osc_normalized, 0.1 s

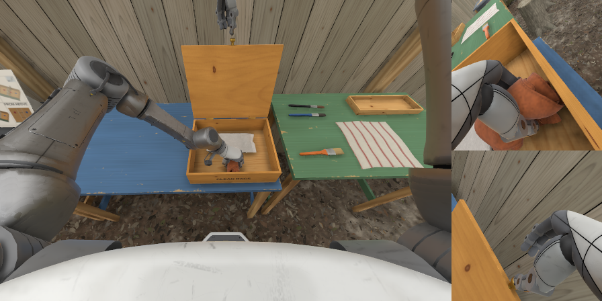R 829 -4 484, 9 0 -100, 85 52 7, 40, tips 14 23 134, 25 79 135, 6 78 135, -11 79 132. L 483 -35 34, 0 0 -100, -3 100 0, 20, tips 15 -28 134, 25 -65 135, 6 -63 135, -12 -59 132. Base. Head 0 55. Camera 130 1 685, 57 0 -82, 0 -100 0

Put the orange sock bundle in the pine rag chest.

[0.000, 0.000, 0.000, 0.000, 0.000, 0.000, 0.24, 0.000, 0.000, 0.000, 0.000, 0.000, 0.000, 0.000, 0.000, 0.000, 0.000, 0.000, 0.000, -0.001, 0.000, -0.002, 0.000, 0.000, 0.000, 0.09, -0.018, 0.100, -0.002, 0.000, -0.107, 0.003, 0.003, -0.109, 0.004, 0.000, -0.119, 0.006, 0.000, 0.000, 0.000, 0.000, 0.000]
